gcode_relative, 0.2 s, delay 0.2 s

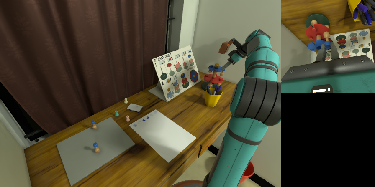R 249 -659 203, 52 -6 -85, 12 99 0, 17. Camera 119 359 617, 52 -64 -56, -79 -61 -4

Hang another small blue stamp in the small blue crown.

G91 G1 X2.9 Y-7.2 Z-3.4 A0.3 B0.0 C-0.3 S0.0
